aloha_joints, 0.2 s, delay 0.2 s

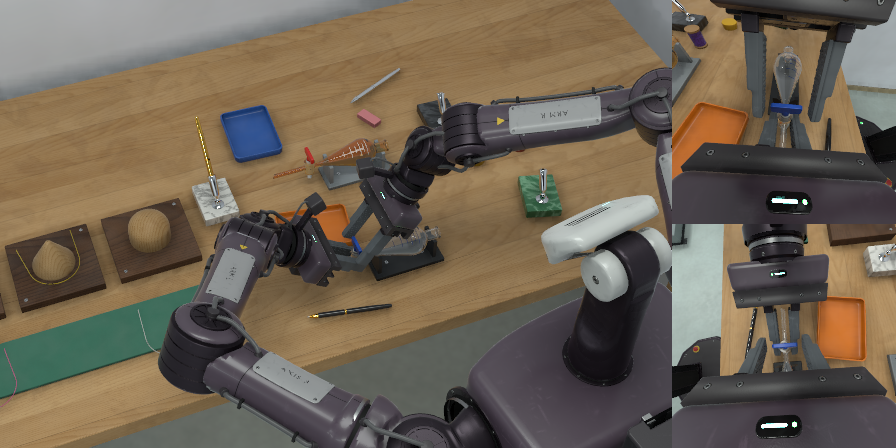R joints 114 25 -123 90 -30 28 87, 561 25 78, 7 57 -82, 99 -13 0, 50. L joints 100 35 -122 81 -16 47 65, 562 27 41, -11 -80 -59, -99 13 0, 17. Torso joints 599. Camera -436 628 1467, 57 -32 -75, -49 -87 0
[1.737, 0.610, -2.133, 1.413, -0.284, 0.826, 1.136, 0.16, 1.983, 0.431, -2.142, 1.574, -0.518, 0.485, 1.524, 0.45, 0.599]

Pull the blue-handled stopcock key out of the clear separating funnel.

[1.737, 0.610, -2.134, 1.413, -0.284, 0.828, 1.136, 0.00, 1.983, 0.431, -2.142, 1.573, -0.519, 0.487, 1.524, 0.00, 0.599]
